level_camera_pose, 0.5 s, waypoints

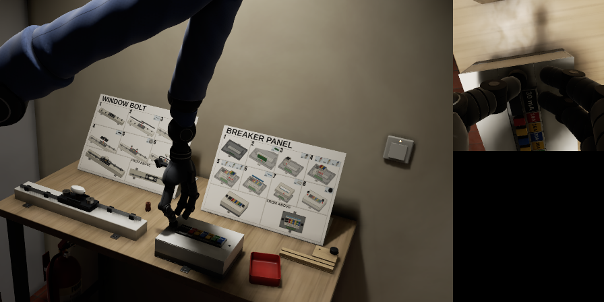R -77 726 1185, 0 100 1, 58 -1 81, 19, tips 0 -20 176, 15 21 179, -15 22 178. Base. Camera 829, 4 40 92, 100 -9 0
R481682546500600501558499581019t500500500i500500500m500500500 B500500500

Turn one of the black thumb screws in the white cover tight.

R482683546501600501572499569030t500488503i500499499
